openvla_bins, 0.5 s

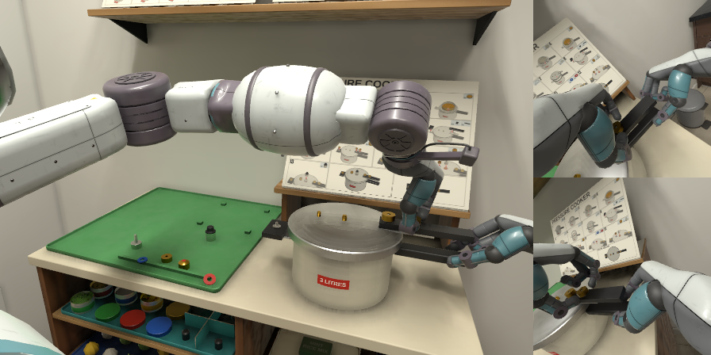R 354 144 671, -78 44 44, 33 -30 90, 11, tips 24 36 153, 23 80 154, 9 55 78. L 280 91 680, 0 93 37, -60 30 -74, 16, tips 24 -33 133, 25 -85 135, 9 -55 92. Base. Camera 455, 1 -95 -32

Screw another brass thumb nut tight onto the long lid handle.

128 128 128 128 128 128 0 128 128 128 128 128 128 128 128 128 124 127 130 128 97 116 33 128 128 128 128 128 128 128 128 128 128 128 128
